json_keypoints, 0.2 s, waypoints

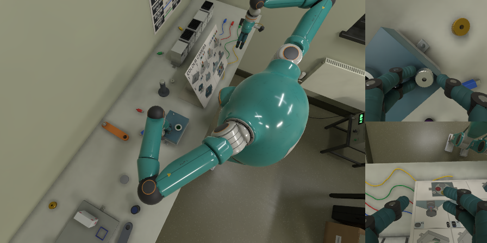R 300 -355 241, -1 0 -100, -25 97 1, 49, tips 0 -34 145, 12 33 147, -12 32 147. L 328 326 89, 0 -1 -100, 61 79 -1, 30, tips 0 24 146, 12 -23 147, -12 -23 146. Base. Camera 58 498 969, 23 -31 -92, -77 -64 2
{"right": {"points": [301.1, -355.6, 361.5, 308.7, -388.6, 241.2, 291.4, -321.5, 241.7], "thumb": [0.0, -33.7, 145.2], "index": [11.5, 32.9, 146.8], "middle": [-11.5, 32.4, 146.6]}, "left": {"points": [328.5, 326.6, 208.9, 343.2, 345.4, 88.7, 312.8, 306.0, 89.1], "thumb": [0.0, 24.3, 145.7], "index": [11.5, -22.5, 146.6], "middle": [-11.5, -22.5, 146.2]}, "base": [0.0, 0.0, 0.000]}

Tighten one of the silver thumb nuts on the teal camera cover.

{"right": {"points": [301.3, -355.3, 360.9, 308.9, -388.5, 240.7, 291.4, -321.0, 241.1], "thumb": [0.0, -33.9, 145.3], "index": [11.5, 33.3, 146.1], "middle": [-11.5, 32.7, 146.7]}, "left": {"points": [327.9, 325.5, 207.9, 330.4, 347.0, 87.9, 323.9, 303.4, 88.0], "thumb": [0.0, 19.3, 145.7], "index": [11.5, -18.5, 146.6], "middle": [-11.5, -19.5, 147.2]}, "base": [-0.1, 0.0, 0.000]}
